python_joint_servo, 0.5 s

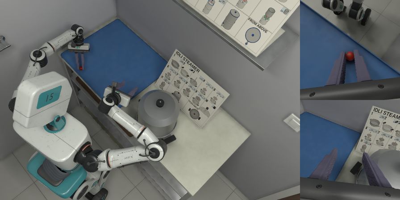R joints 125 50 -83 134 -105 87 79, 461 -145 1143, 82 10 -57, 12 -99 0, 64. L joints 90 32 -97 39 -66 107 -138, 523 303 863, -39 -26 -88, -54 84 0, 20. Torso joints 289. Base. Camera -129 -584 2394, 42 22 -88, 56 -83 6
right.servo_j([2.174, 0.870, -1.442, 2.333, -1.825, 1.525, 1.372])
right.gripper.move(0.064)
left.servo_j([1.574, 0.553, -1.691, 0.683, -1.154, 1.864, -2.406])
left.gripper.move(0.020)
torso.move(0.289)
base.move(0.000, 0.000, 0.000)

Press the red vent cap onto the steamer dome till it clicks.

right.servo_j([2.173, 0.869, -1.443, 2.332, -1.825, 1.524, 1.372])
left.servo_j([1.628, 0.553, -1.679, 0.681, -1.150, 1.922, -2.386])
left.gripper.move(0.000)
